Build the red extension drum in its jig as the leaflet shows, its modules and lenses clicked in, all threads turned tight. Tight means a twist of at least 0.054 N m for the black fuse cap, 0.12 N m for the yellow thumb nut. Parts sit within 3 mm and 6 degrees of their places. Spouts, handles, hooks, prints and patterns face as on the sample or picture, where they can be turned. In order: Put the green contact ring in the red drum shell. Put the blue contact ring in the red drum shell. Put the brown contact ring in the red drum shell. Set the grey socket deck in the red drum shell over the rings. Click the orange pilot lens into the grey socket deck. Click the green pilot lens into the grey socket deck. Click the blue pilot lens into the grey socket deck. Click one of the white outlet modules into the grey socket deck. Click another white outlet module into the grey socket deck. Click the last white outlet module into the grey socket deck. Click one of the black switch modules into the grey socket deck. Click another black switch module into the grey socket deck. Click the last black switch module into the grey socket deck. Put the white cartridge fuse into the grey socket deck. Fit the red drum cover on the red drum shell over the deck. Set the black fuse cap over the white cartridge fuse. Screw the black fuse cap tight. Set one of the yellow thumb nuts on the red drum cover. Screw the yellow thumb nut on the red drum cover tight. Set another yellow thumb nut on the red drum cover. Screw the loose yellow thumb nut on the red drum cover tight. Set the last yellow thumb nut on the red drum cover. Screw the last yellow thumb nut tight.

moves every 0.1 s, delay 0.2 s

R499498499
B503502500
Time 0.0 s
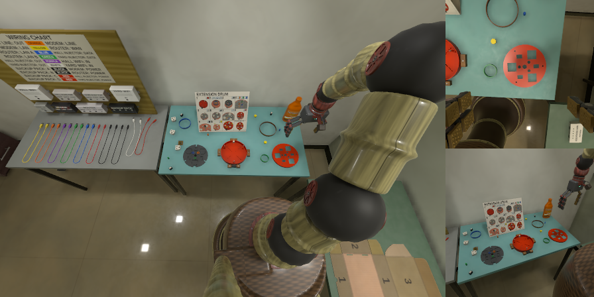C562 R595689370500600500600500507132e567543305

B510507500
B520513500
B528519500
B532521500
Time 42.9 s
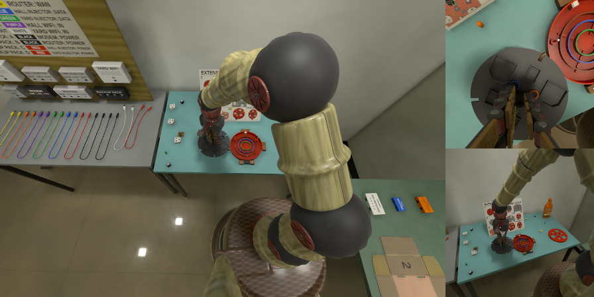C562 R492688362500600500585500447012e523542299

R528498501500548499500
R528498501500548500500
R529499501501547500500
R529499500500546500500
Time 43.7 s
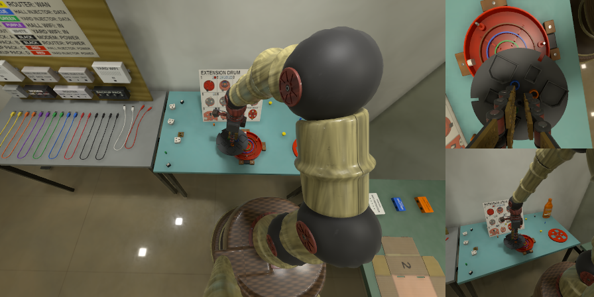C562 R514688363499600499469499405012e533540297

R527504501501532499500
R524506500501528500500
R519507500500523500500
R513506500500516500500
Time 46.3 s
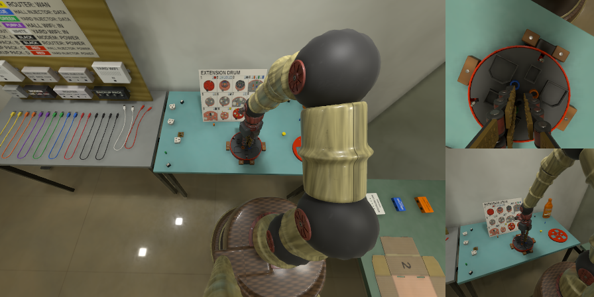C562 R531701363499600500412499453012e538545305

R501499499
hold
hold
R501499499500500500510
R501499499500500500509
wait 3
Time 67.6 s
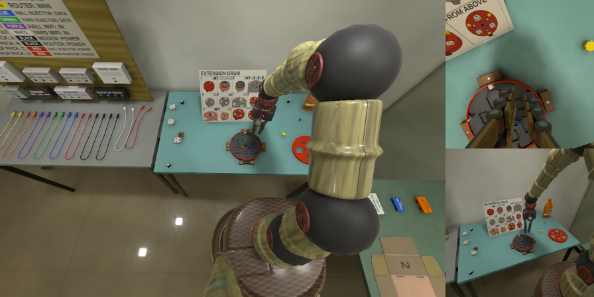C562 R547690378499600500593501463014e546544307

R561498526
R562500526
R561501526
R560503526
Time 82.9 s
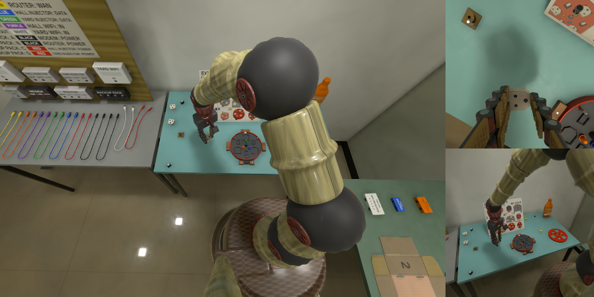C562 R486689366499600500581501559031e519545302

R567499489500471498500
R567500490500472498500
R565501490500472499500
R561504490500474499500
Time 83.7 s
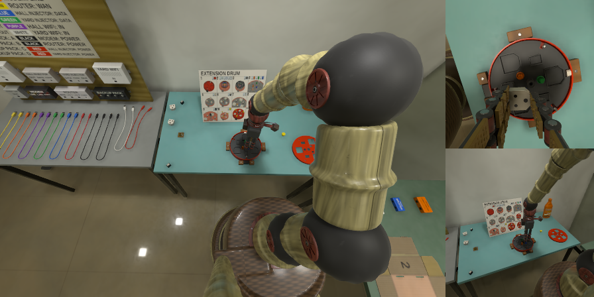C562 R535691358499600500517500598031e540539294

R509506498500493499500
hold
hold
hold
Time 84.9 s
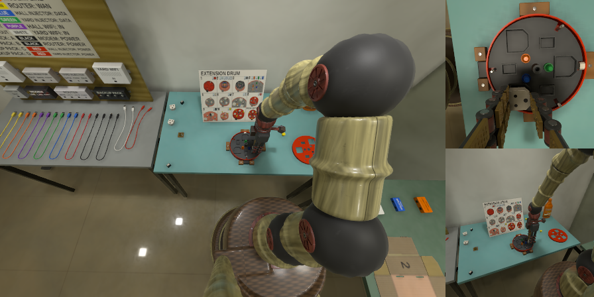C562 R541699356500600500502500600031e543542299

R500504499
R501504499
R501504499
R501505499501500501500
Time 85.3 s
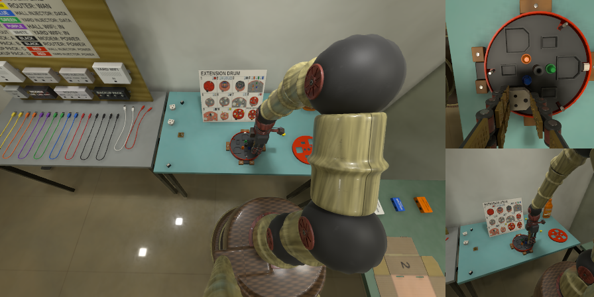C562 R541701356500600500502500600031e543544301

R501507499
R501508499
R501508499500500500500
hold
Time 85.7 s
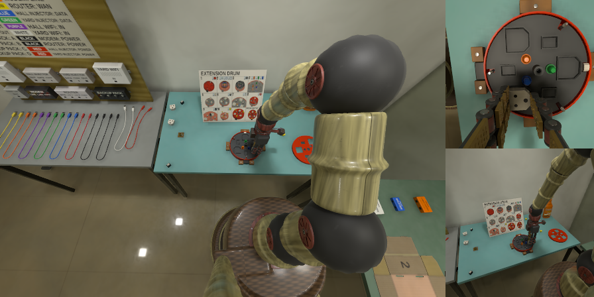C562 R541702357498600501502499600031e544544302

hold
R501503499499500498500
R501498499499500497510
R501497499499501498506
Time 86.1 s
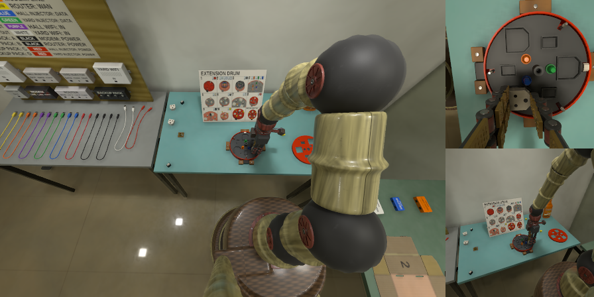C562 R541702357498600501502499600031e544544302

hold
hold
hold
hold
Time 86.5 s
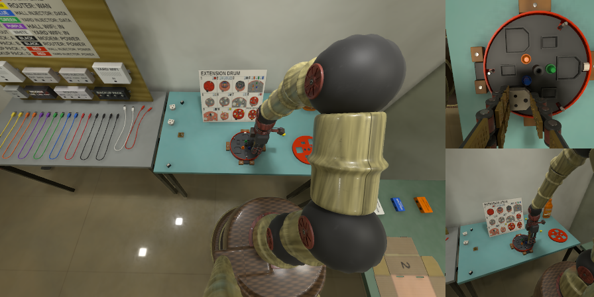C562 R541701356500600500503500600031e543544301

hold
R500496500
R500492500
R498484500
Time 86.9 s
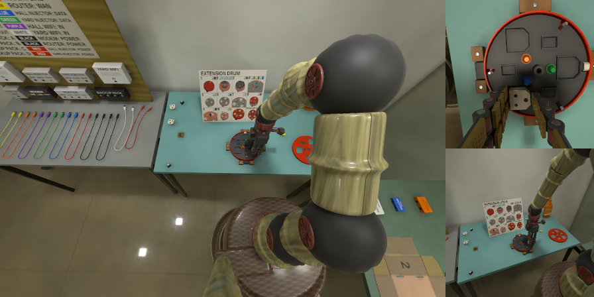C562 R541701356500600500503500600037e543544301

R493478502500499500500
R482476507500496500500
R469478512500493500509
R454484518500489500500
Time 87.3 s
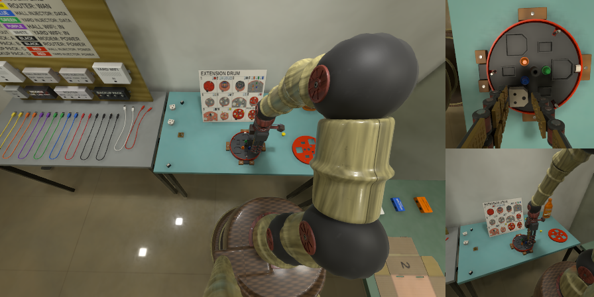C562 R539695357500600500502500600037e543541297

R444490522500486500500
R438494525500483501500
R436497525500481501500
R435498525500479501500
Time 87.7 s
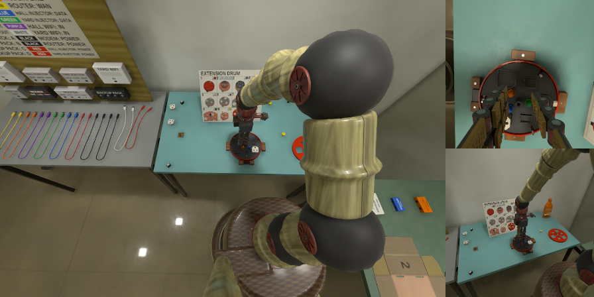C562 R520689365501600500486500599037e536541298

R435499525500478501500
R436499525500477502500
R436499526500476502500
R436499526500475502500
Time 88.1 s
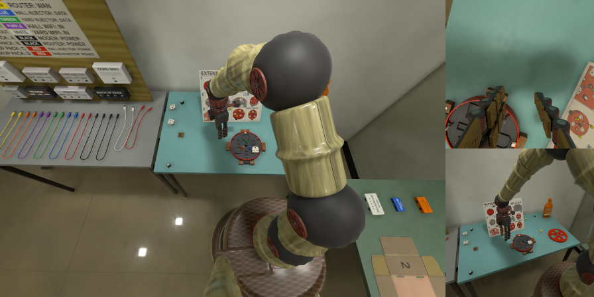C562 R494689376502600499458501591046e524546306

R436499526501475501500
R436499525501476501500
R436499525501476501500
R436502525500477501500
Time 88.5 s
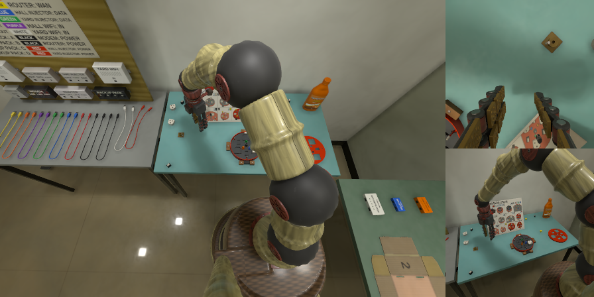C562 R469689387501600500430501571046e511554315

R438506525500478501500
R444511523500480502500
R453516519501482502500
R466519513501485502500
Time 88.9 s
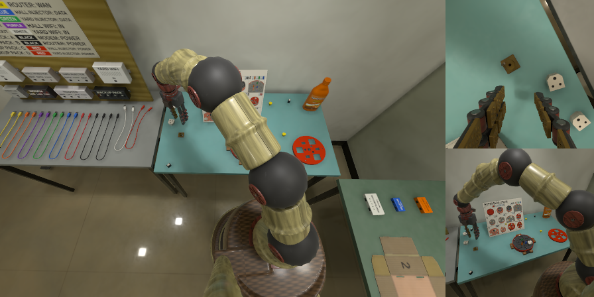C562 R443690398502600499411502546046e497567323

R478519509501487501500
R490514504501491501500
R497508502501495501500
R501502500
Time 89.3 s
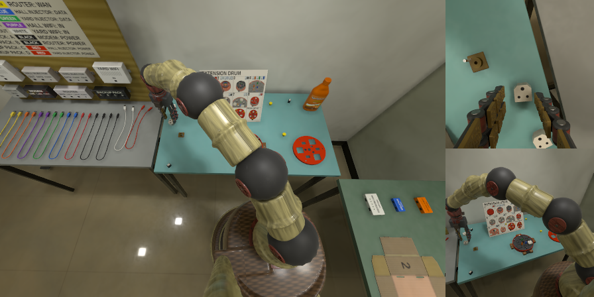C562 R430698403501600499404501526046e488581328

R502500500500499501500
hold
hold
hold
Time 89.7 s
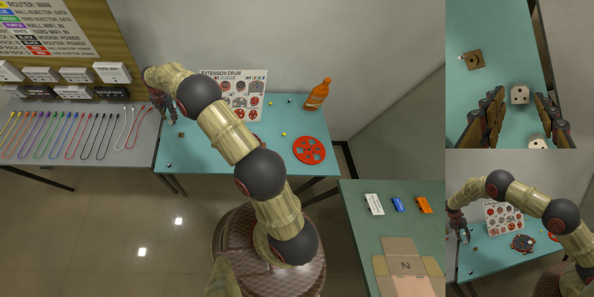C562 R430700404500600500403500523046e487583329

R500500498
R500503498500501500500
R501508498
R501511499
R501510499
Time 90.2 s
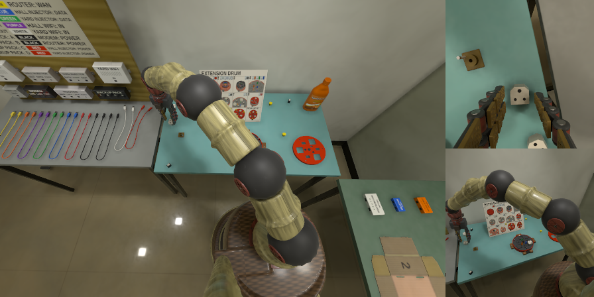C562 R430701403500600500403500524046e487583330

R501506499501500500472
hold
hold
R501498499
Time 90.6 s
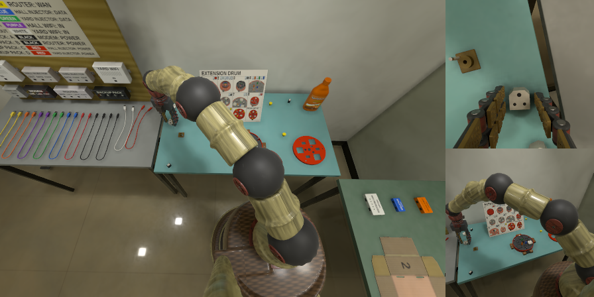C562 R430706403500600500403500524046e486586330

hold
hold
hold
hold
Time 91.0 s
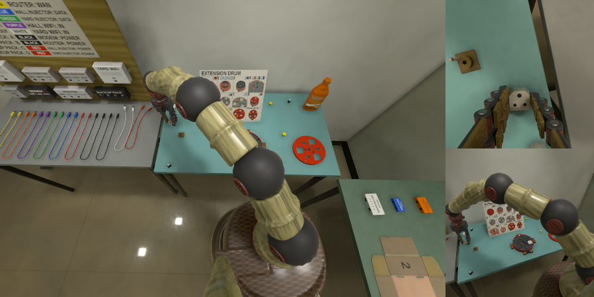C562 R430706403500600500403500524032e486585330

hold
hold
hold
R501495499
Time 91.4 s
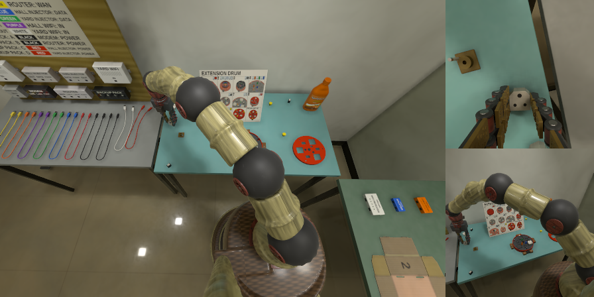C562 R430706403500600500403500524031e486585330

R502491499
R503483499
R505476498500501500500
R512470497500506500500
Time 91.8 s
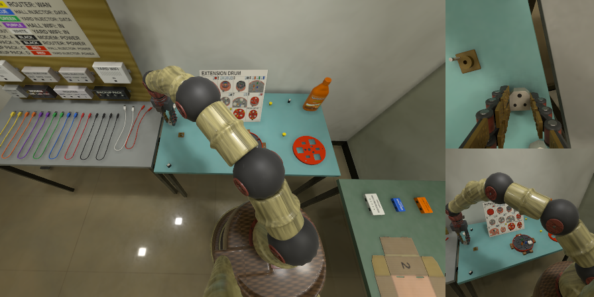C562 R430705403500600500403500524031e487585330

R522468494500513500500
R534473491499520500500
R543478488499526500500
R549486487499531500500
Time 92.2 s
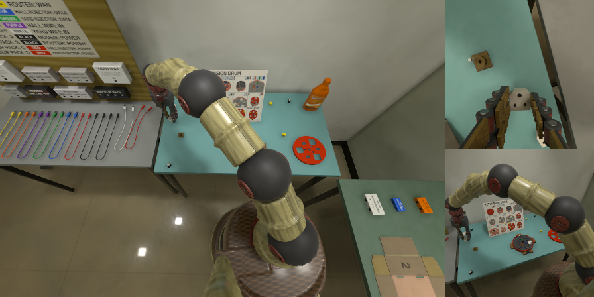C562 R434695402500600501405500532031e491576327

R551491486500535500500
R552496486500538499500
R552497486500541499500
R551498486499544499500
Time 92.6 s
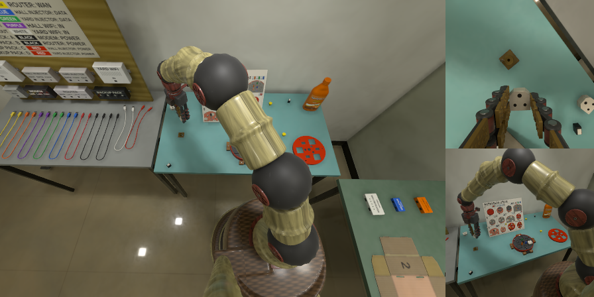C562 R452689397499600500427499568031e501564322

R552497487500546500500
R552498487500548500500
R552498486500548500500
R551498486499548499500
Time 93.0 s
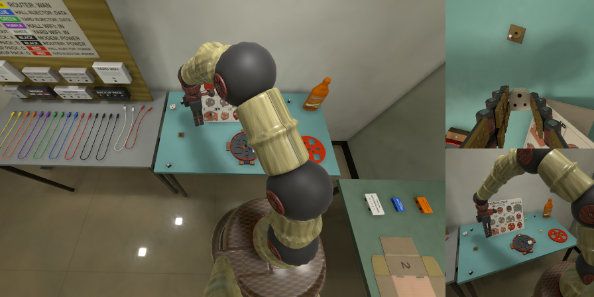C562 R473689391500600500478500598031e512556317

R551498486500548499500
R552498486500547499500
R552499486500546500500
R552499487500544500500
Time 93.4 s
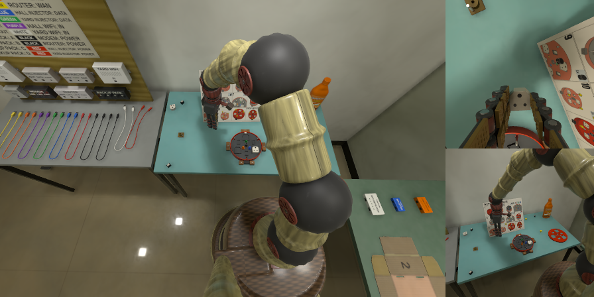C562 R493689386500600500545500590031e522550313

R551501487500541500500
R549502487500537499500
R546505487499533499500
R538507489499529499500
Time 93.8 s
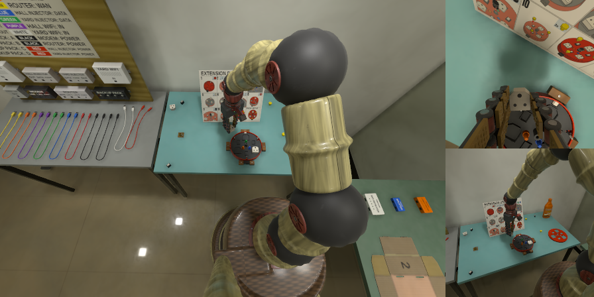C562 R513689380499600501588500547031e532546308

R528509493500524500500
R516508495500517499500
R509505497500510499500
hold
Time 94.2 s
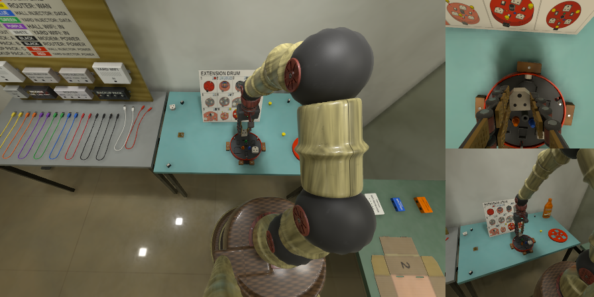C562 R528693376500600500600500507031e538545307

hold
hold
R501500500500501500500
R502502501
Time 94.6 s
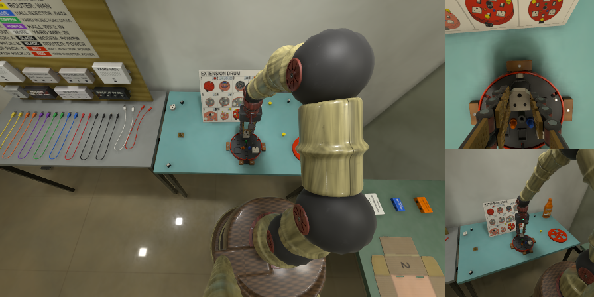C562 R531694375501600500600499498031e538546308

R502506501501501501500
R502508501
R502510499
R501509500500500500500
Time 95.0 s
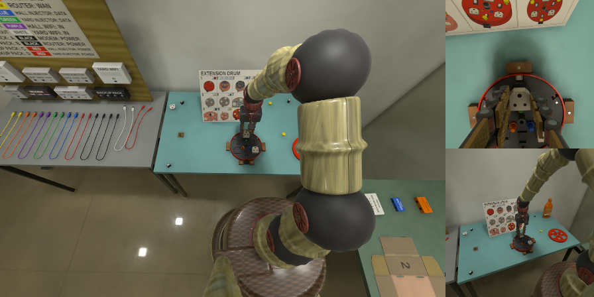C562 R531696376500600500600500496031e539547309

R501507499
R501505499
R501504499
R501504499
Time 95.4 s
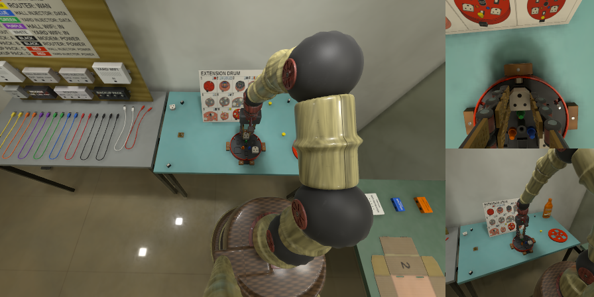C562 R531700376500600500600500496031e538549312

R501504499499500500500
R501506499
R501508499499500500500
R501510499499500500500
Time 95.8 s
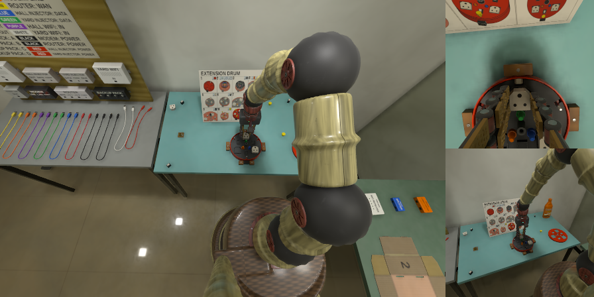C562 R531701377500600499600500496031e538550313

hold
hold
hold
R501504498502500500500
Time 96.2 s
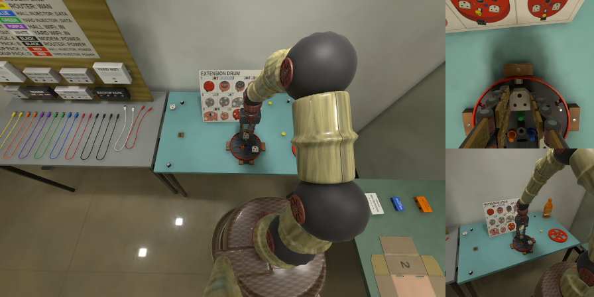C562 R531702378500600498600500496031e538551315

R501498498503500500510
R501497498503500500506
hold
hold
hold
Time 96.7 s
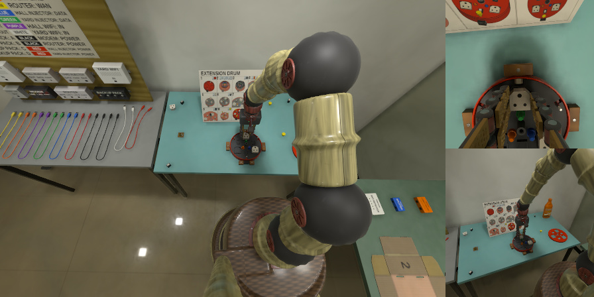C562 R531701376500600500600500496031e538550313

hold
hold
R501496499
R500492500
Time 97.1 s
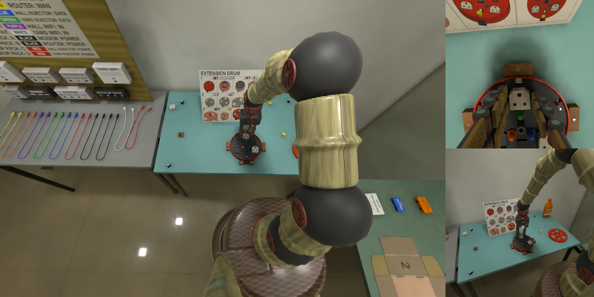C562 R531701376500600500600500496037e538549312

R498485500
R494479502500501500500
R483476506500504500500
R470477511500507500509
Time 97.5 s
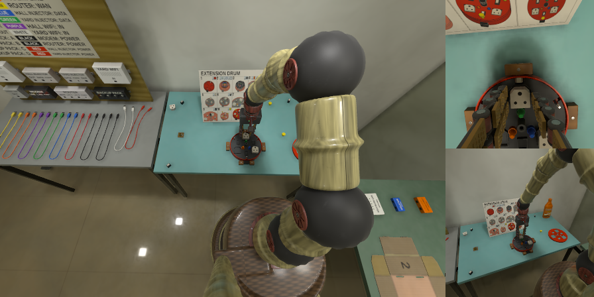C562 R531699376500600501600500496037e538548310

R456484515499510500500
R446490519499513500500
R439494522500516500500
R438496523501518501500
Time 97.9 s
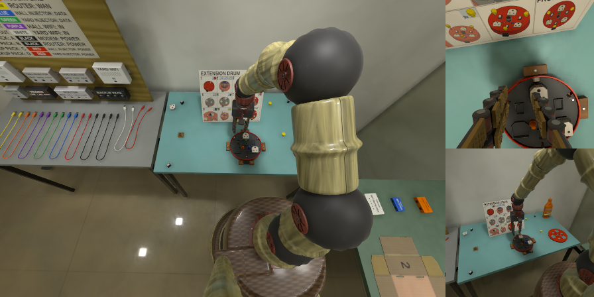C562 R520690381500600500599500487037e534546309

R438497525501520501500
R440498526500522501500
R440499528500523501500
R440499529501524501500
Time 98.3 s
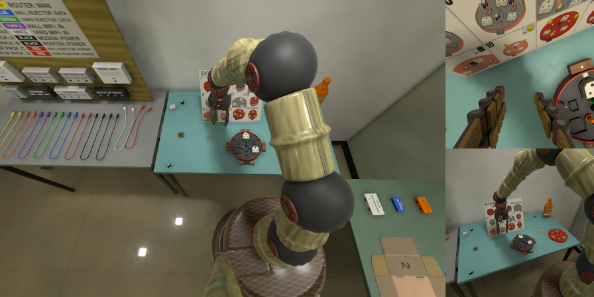C562 R495689390501600500593499464046e522552316

R441498530501524502500
R442498531501524502500
R443499533501524501500
R444500534501523501500
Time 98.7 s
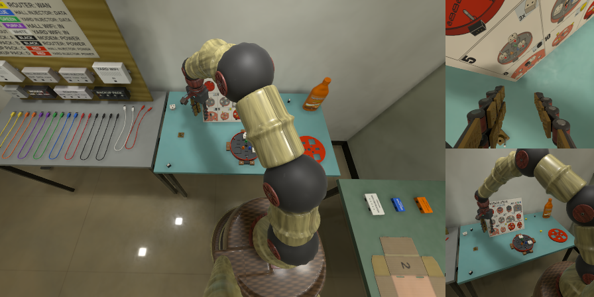C562 R471689403501600499576499435046e510562324

R445502535501522501500
R447505534502521501500
R454510530502519501500
R462514526501517501500
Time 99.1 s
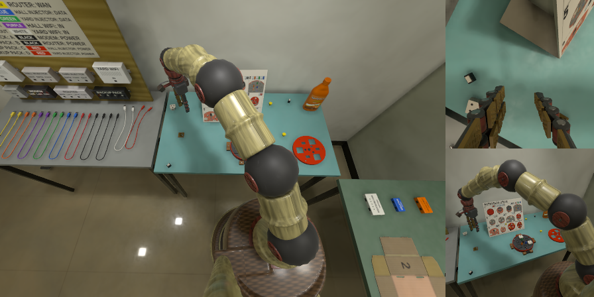C562 R448689417501600499551499414046e497579334

R473516520501514502500
R482518514501512502500
R492514507501509501500
R497509502501506501500
